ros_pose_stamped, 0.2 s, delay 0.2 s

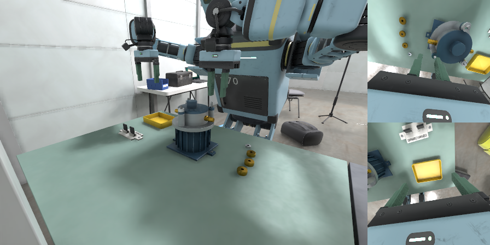R 429 -296 222, 0 0 -100, 0 -100 0, 110. L 450 73 209, 0 -1 -100, 0 -100 1, 31. Base. Camera 915 335 311, -71 -61 -36, -65 76 -1
right_pose: {position: {x: 0.4287, y: -0.2959, z: 0.2220}, orientation: {x: 1.000, y: 0.000, z: 0.000, w: 0.000}}
right_gripper: {position: 0.1100}
left_pose: {position: {x: 0.4500, y: 0.0727, z: 0.2086}, orientation: {x: 1.000, y: 0.002, z: -0.002, w: 0.004}}
left_gripper: {position: 0.0311}
base: {forward: 0.0000, left: 0.0000, turn_left: 0.000}

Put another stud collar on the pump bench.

right_pose: {position: {x: 0.4286, y: -0.2960, z: 0.2220}, orientation: {x: 1.000, y: 0.000, z: 0.000, w: 0.000}}
left_pose: {position: {x: 0.5214, y: 0.0118, z: 0.2072}, orientation: {x: 1.000, y: 0.003, z: 0.001, w: 0.004}}
base: {forward: 0.0000, left: -0.0001, turn_left: 0.000}
